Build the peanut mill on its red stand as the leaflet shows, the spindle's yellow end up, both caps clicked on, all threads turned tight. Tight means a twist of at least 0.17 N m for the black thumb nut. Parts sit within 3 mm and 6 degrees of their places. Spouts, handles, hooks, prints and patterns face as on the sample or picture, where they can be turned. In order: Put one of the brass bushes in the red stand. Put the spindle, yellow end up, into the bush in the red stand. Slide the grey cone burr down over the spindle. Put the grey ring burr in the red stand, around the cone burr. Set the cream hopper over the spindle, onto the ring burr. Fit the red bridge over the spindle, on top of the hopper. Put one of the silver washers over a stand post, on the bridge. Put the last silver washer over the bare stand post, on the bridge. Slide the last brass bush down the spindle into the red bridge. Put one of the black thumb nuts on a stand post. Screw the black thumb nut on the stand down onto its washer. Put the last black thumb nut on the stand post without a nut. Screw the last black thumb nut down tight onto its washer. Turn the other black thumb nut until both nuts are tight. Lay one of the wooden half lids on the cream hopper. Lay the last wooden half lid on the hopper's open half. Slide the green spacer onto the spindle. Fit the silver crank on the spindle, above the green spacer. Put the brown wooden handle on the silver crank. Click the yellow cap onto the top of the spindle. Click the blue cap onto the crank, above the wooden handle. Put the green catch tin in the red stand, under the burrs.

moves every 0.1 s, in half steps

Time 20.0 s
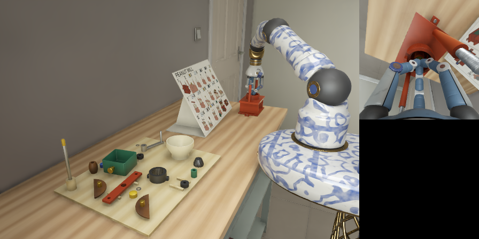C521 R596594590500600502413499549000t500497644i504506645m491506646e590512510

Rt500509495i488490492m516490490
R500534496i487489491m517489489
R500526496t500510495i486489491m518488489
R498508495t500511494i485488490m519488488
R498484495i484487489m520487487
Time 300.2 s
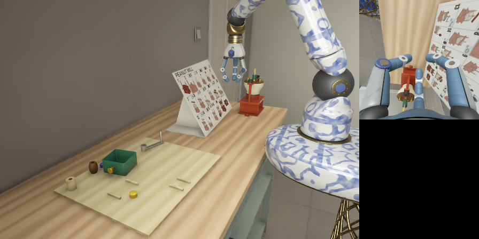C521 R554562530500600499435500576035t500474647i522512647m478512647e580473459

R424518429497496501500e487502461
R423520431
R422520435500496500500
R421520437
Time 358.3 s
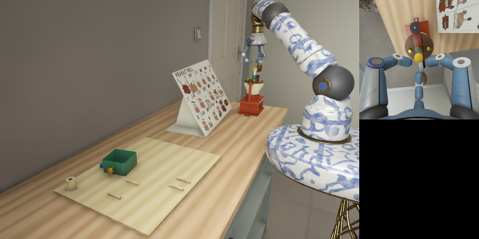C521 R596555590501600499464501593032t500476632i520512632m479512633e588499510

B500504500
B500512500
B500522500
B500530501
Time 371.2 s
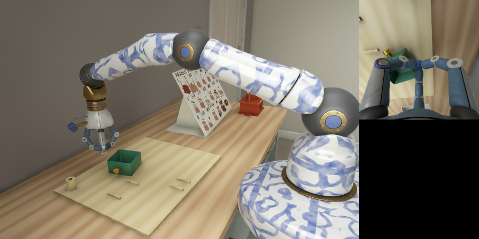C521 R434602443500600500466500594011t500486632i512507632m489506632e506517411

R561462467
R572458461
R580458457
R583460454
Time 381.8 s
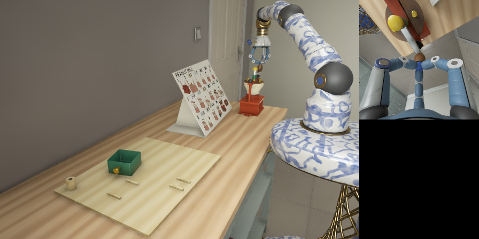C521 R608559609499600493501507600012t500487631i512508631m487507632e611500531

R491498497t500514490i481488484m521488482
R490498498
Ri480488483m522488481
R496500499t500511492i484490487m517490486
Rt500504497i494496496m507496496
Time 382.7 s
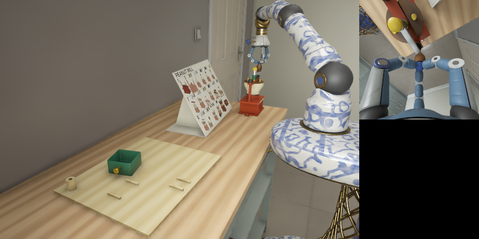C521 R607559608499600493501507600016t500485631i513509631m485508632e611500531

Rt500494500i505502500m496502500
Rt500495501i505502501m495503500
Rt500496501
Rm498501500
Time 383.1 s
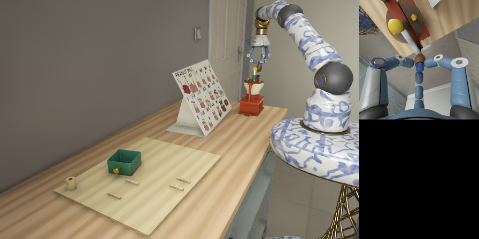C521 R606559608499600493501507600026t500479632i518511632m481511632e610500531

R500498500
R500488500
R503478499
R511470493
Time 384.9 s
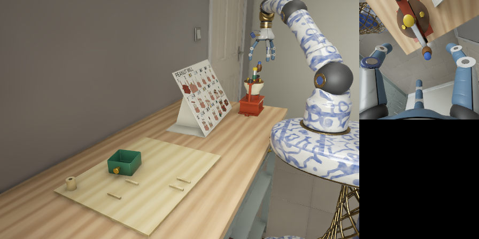C521 R611550606499600493501507600132t500427648i564537649m436537649e613496529

hold
hold
hold
B500505500
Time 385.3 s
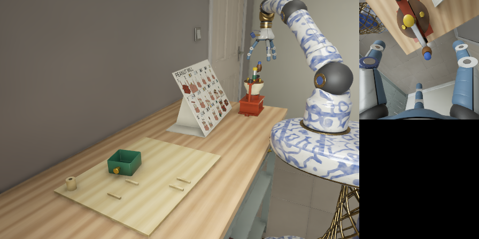C521 R611550606499600493501507600142t500418646i571541647m429541647e613496529

B500517500
R499498497 B501530500
B501540500
B501546500
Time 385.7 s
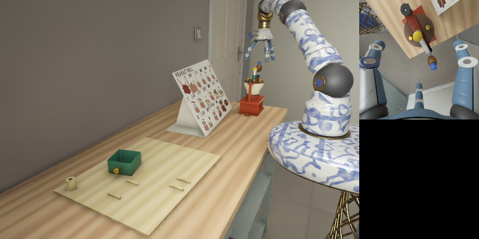C521 R605550596499600493501507600142t500418646i571541647m429541647e607496519

B501548500
B501547500
B501541500
B501532500
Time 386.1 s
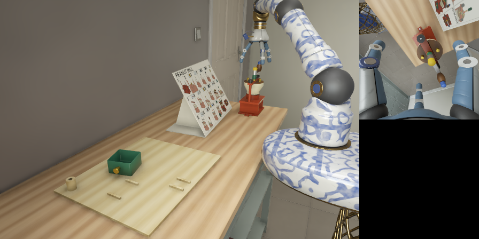C521 R594550578499600493501507600142t500418646i571541647m429541647e596496502

B500520500
hold
hold
hold
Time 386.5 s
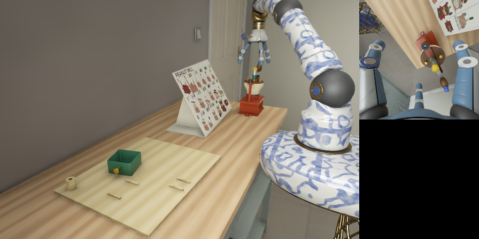C521 R592550574499600493501507600142t500418646i571541647m429541647e594496497

hold
hold
hold
R498500499t500501500m501500500
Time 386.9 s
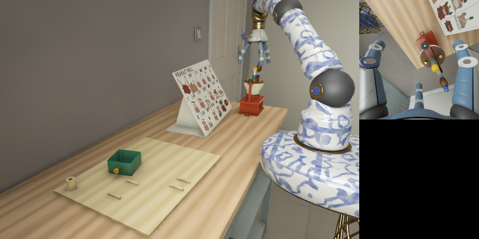C521 R592550574499600493501507600142t500418646i571541647m429541647e594496497

R495500492t500507500i495497500m505497500
R487502482t500512500i490494500m510494500
R477504466500502500500t500512500i490494500m509494500
R463508450t500509500i491495499m508495499
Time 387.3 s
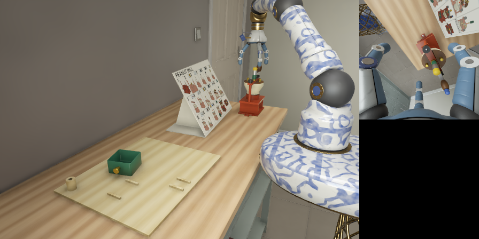C521 R589551570499600493501507600126t500429647i562536647m438536647e592492493

R450510434500504500500t500506500i491495499m509495499
R441512425500504500500t500504500i491495500m509495500
R436514419500504500500t500505500i490494500m510494500
R435514418500504500500t500506500i489494500m510494500
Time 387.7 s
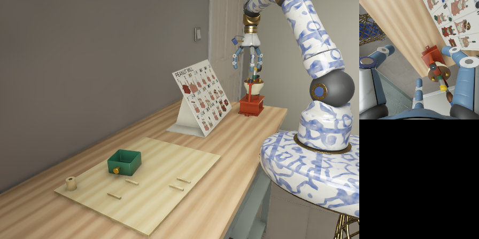C521 R577554554499600494504506600105t500437647i551529647m449529647e587480478

R436512421500504500500t500508500i490494500m510494500
R433514422500504500500t500508500i490494500m510494500
R432514419500504500500t500508500i490494500m510494500
R433514422500504500500t500508500i490494500m510494500
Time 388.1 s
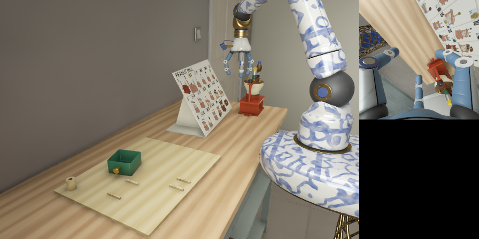C521 R562557537500600495508505600079t500447647i538522647m461522647e586473464

R432514424500504500500t500508500i490494500m511494500
R432516424500504500500t500510500i490494500m511494500
R430516425500504500500t500512500i489494500m511494500
R428514424500504500500t500512500i489494500m511494500
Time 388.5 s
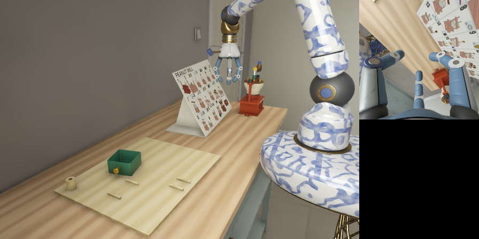C521 R546561520500600496511504599052t500459647i526515647m474515647e585471455

R430514425500504500500t500512500i489494500m511494500
R430516425500504500500t500513500i495497500m505497500
R427518426500504500500t500513500i496497500m504497500
R427516428499504502500t500507499i498499499m502499499
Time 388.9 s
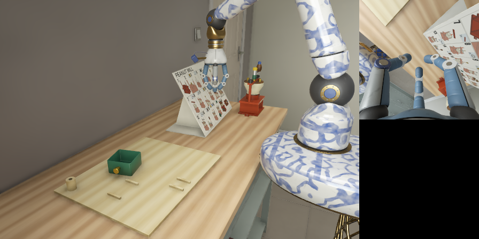C521 R531564503500600497514503599028t500475647i517510647m483510647e582470450

R427516428499504502500t500507496i488493494m512493494
R427518428500504500500t500502500i499500500m501500500
R424518429502504501500t500504499i496497498m505497498
R425516432501504503500t500514494i485491490m515491490
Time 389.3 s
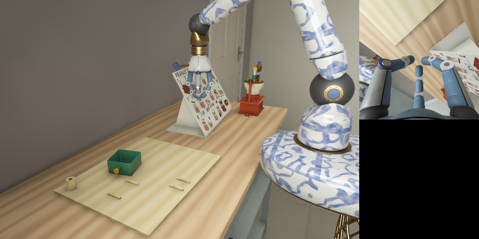C521 R514568487500600497517503598016t500481646i512507645m488507645e576472447

R425518432499504502500t500500501i503502502m496502502
R425518432500504500500t500499501i501501501m498501501
R425518432502504501500t500494504i509506505m491506505
R424520433501504503500
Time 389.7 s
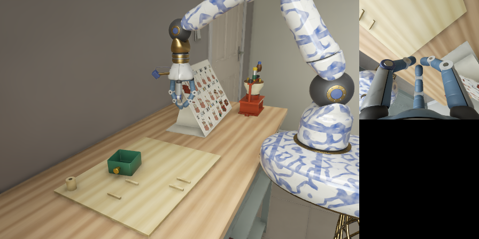C521 R497572472501600498520502598012t500483645i511506644m489506645e566476444

R423520433499504502500i505503502
R422520435500504500500
R420522434502504501500
R421524437501504503500
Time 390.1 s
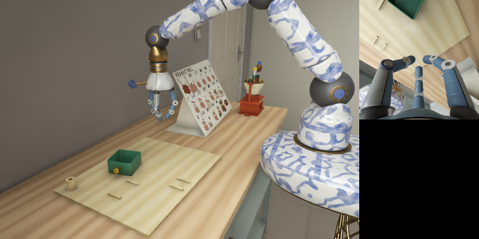C521 R479577457501600499524501597020t500482647i516509646m485508647e553484439

R423524437501504503500
R421526437501504503500
R421530438499504502500
R422532441499504502500
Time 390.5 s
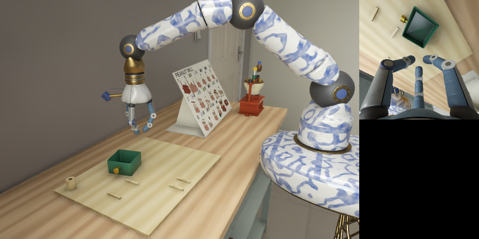C521 R462583443501600499527501596020t500482647i516509646m485508647e540497434

R432534449502504501500
R443536458
R461538473499502502500
R477538487
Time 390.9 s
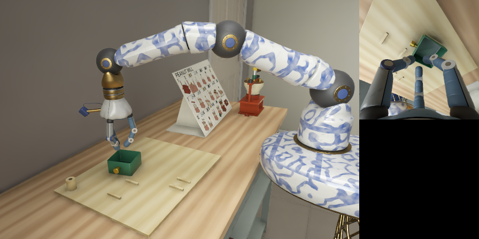C521 R450591433501600500529500596020t500482647i516509646m485508647e530514430

R491530495
R498520499
R500510500
hold
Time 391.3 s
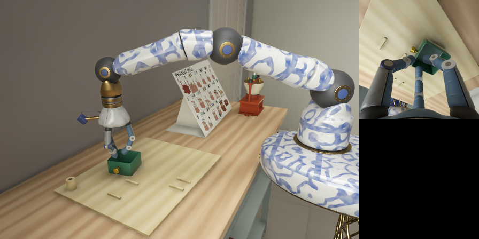C521 R449596432500600499529501596020t500482647i516509646m485508647e529517430

hold
R500500500
hold
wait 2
R502510501502500501500
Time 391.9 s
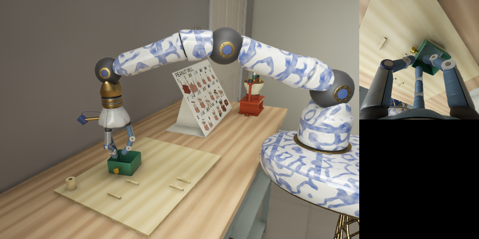C521 R449597432500600499529500596020t500482647i516509646m485508647e529517430

R502522501502498501500
R501532498
R500538500
R500530500
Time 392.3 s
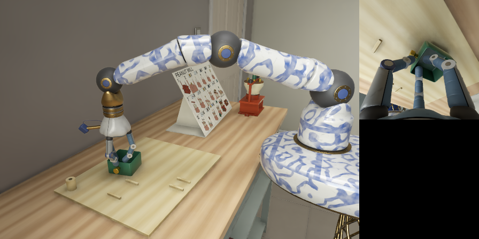C521 R449604432500600500528500596020t500482647i516509646m485508647e528519430

R500518500
R500508500
hold
Rt500502501i498499500m503499500
Rt500504501i496498500m504498500
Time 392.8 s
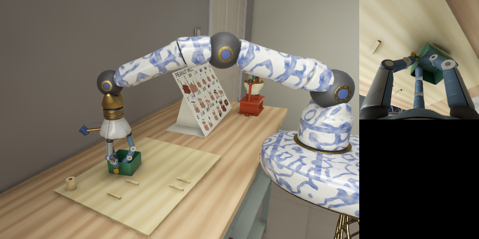C521 R449605432500600500528500596019t500483646i515509647m485508647e528520430

Ri496498500
Rt500507497i490495495m510494495
Rt500515491i480488487m521488486
Rt500518489i477486483m524486482
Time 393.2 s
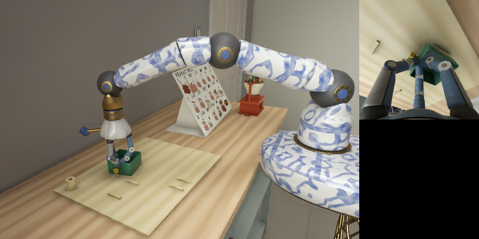C521 R449606432500600500528500596000t500490644i506504643m494504643e527520430

Rt500517489i481488484m519488484
R500504500t500519488i478486481m523486480
R500508500t500520488i477486481m524486480
R500510500
R500512500
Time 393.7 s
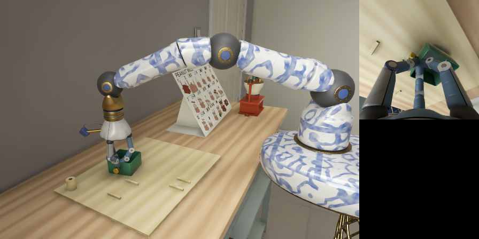C521 R449606432500600500528500596000t500491644i505504642m495504643e527521430

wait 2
R500508500
R500502500
R502490501
R502474501
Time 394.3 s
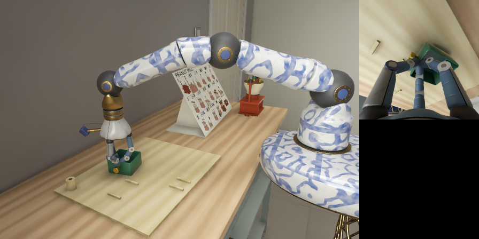C521 R449605432500600500528500596000t500491644i505504643m495504643e528520430

R500456500
R500448500
R500454500t500519487
R502468501
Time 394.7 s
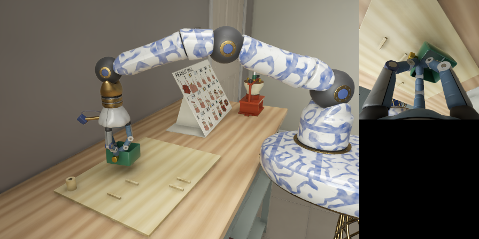C521 R449596432500600500528500596000t500491644i505504643m495504643e529517430

R500482500
R500492500
hold
hold
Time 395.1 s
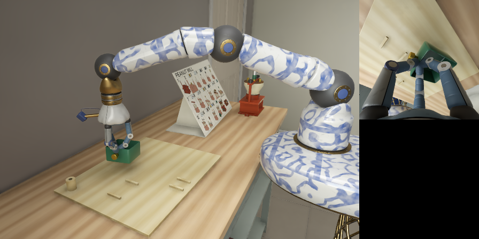C521 R449594432500600500528500596000t500492644i505505643m495505643e529516430

R506488502502498501500
R514478507502496501500
R535470515500492500500
R557466525500486500500
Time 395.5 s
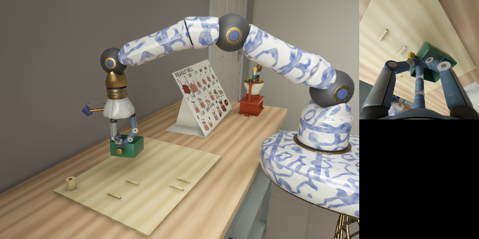C521 R454589435499600500524500597000t500492644i505505643m495505643e533509430

R580466538502480501500
R596470546502478501500
R600474552500478500500
R601476557500476500500
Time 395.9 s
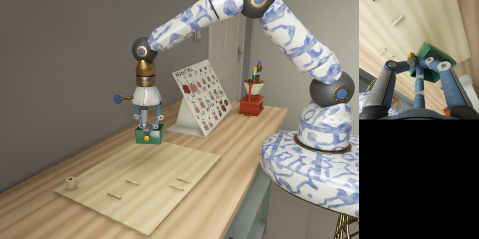C521 R474583445497600501507499600000t500492644i505505643m495505643e548488434

R598480562503478499500
R598484564503478499500
R594486567503480499500
R595486572503480499500
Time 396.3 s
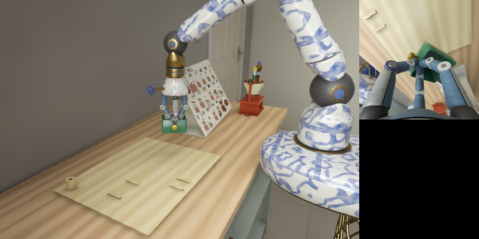C521 R495580459496600502491498600000t500492643i505505643m495505643e564476439

R594488574501480498500
R590490574501482498500
R587490575503484499500
R588490578503484499500
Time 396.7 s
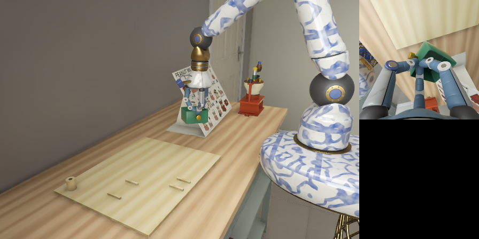C521 R515578475495600502477497597000t500492643i505505643m495505643e578470443

R587492577501484498500
R587494577501486498500
R587494575502486501500
R589494576502486501500
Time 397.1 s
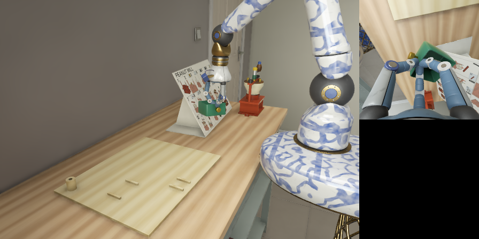C521 R535576492494600502466496594000t500492643i505505643m495505643e588468445

R588494573503486499500
R589496576503486499500
R591496572503486499500
R591496570503486499500
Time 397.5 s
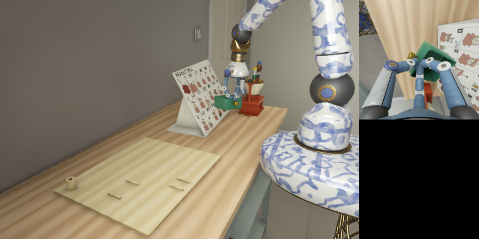C521 R555576508494600502456495590000t500492643i505505643m495505643e593467448

R592496568503486499500
R594498569503486499500
R594498567502486501500
R594498567503486499500
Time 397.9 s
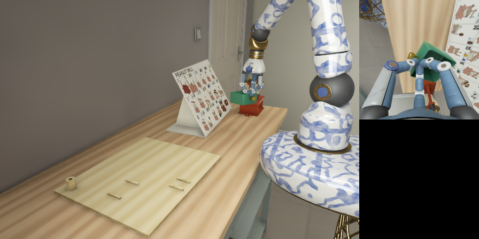C521 R576575523493600502447494585000t500492643i505505643m495505643e595468454

R594500567503484499500
R594502567503484499500
R594502569504484500500
R593502571504482501500
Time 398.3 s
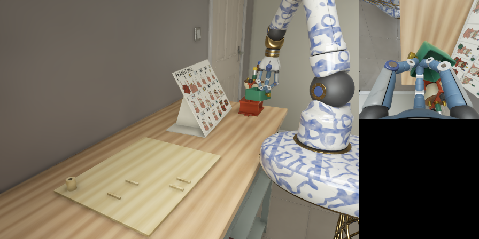C521 R597576538493600503437493577000t500492643i505505643m495505643e597471464

R591504572504480501500
R589508576504480500500
R583514580504478500500
R576520582504476500500
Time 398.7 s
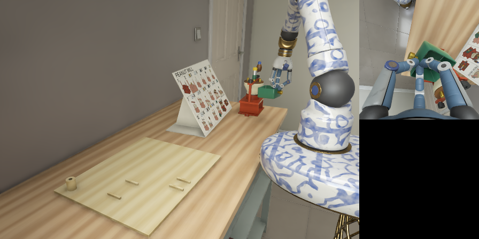C521 R616579555491600503425491566000t500492643i505505643m495505643e602479480

R569530583504476500500
R557542581504476500500
R540558564506478500500
R521566540506484500500
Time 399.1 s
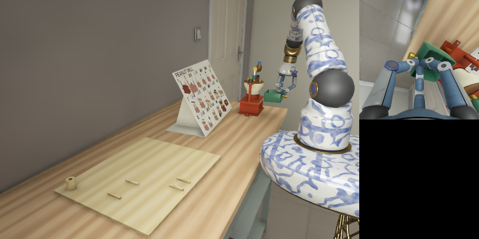C521 R627588569490599504416490553000t500492643i505505643m495505643e610493495

R508566520504492500500
R500562506
R498546499
R498528499
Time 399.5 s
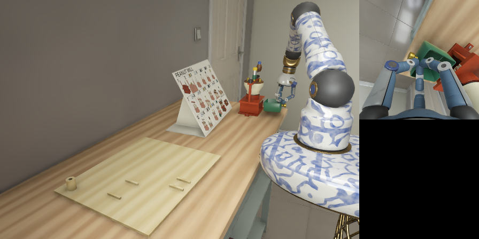C521 R628602572490599505414489550000t500492643i505505643m495505643e612499501

hold
R498502499500498500500
hold
hold
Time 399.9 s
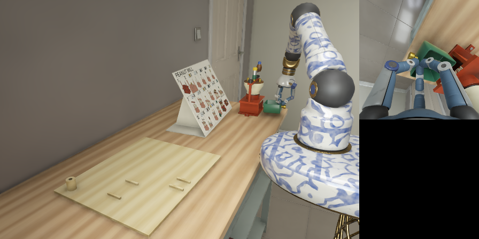C521 R628603572491599504414490549000t500492643i505505643m495505643e612500501

hold
hold
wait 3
R493502502502500505500
R485508505505500508500
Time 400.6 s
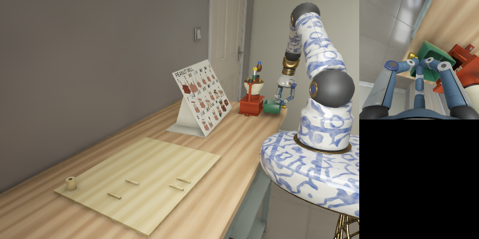C521 R628603572490599505414489549000t500492643i505505643m495505643e612500501

R474508512506500507500
R463506520504500506500
R454504526
R452502527
